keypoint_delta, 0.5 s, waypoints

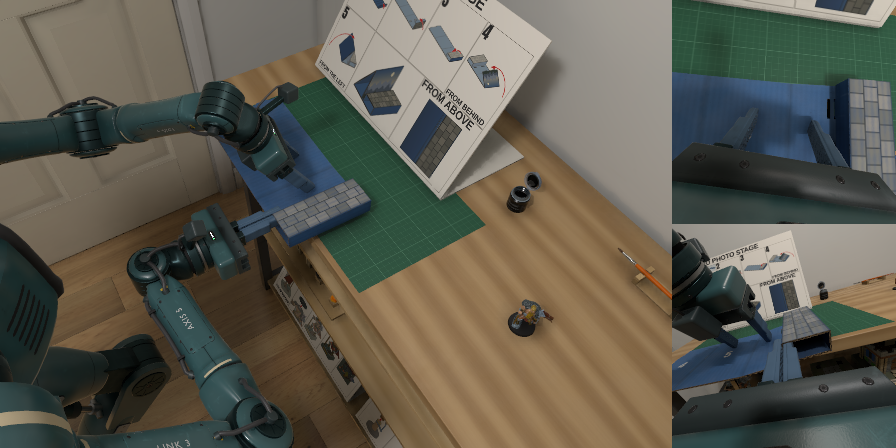R -93 738 562, 86 0 51, 51 4 -86, 2. L -60 744 670, 50 85 19, 37 -1 -93, 70. Base. Camera 764, 0 80 60, 100 -1 0

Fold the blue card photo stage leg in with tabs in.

R501498498501500499497498507 L502508499497504498494500506 B500500500
